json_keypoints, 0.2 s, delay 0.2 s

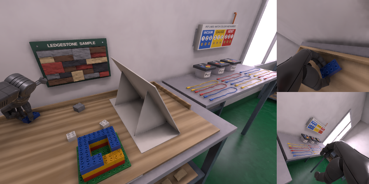R 452 -371 361, 49 -18 -85, 80 -30 52, 50, tips 15 15 124, 24 80 126, 6 80 125, -10 40 66, -21 39 60. L 608 569 34, 0 0 -100, -18 -98 0, 32, tips 15 -22 124, 24 -69 125, 6 -69 125, -10 -40 66, -22 -39 60. Base. Camera 176 4 425, 87 4 -48, 4 -100 -1
{"right": {"points": [393.2, -349.0, 463.9, 423.5, -360.0, 343.1, 479.7, -381.0, 379.5], "thumb": [15.2, 14.5, 124.5], "index": [24.1, 79.8, 125.8], "middle": [6.1, 79.7, 125.5], "ring": [-10.2, 40.4, 65.9], "little": [-21.1, 38.7, 60.0]}, "left": {"points": [607.8, 568.9, 153.8, 603.6, 542.9, 33.8, 613.1, 594.2, 33.7], "thumb": [15.4, -22.0, 124.2], "index": [23.8, -69.0, 125.2], "middle": [6.0, -69.3, 125.2], "ring": [-10.3, -40.4, 66.4], "little": [-21.7, -38.8, 59.7]}, "base": [0.0, 0.0, 0.000]}

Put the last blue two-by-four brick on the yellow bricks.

{"right": {"points": [393.2, -349.0, 463.9, 423.5, -360.0, 343.1, 479.8, -381.0, 379.6], "thumb": [15.2, 14.6, 124.5], "index": [24.1, 79.6, 125.8], "middle": [6.2, 80.5, 126.1], "ring": [-10.2, 40.5, 65.8], "little": [-20.8, 38.6, 60.1]}, "left": {"points": [608.1, 568.2, 169.3, 605.3, 551.4, 49.2, 611.7, 585.1, 49.3], "thumb": [15.4, -26.9, 123.4], "index": [23.0, -66.1, 124.5], "middle": [6.1, -66.0, 124.5], "ring": [-10.3, -40.4, 65.4], "little": [-21.5, -38.7, 59.8]}}
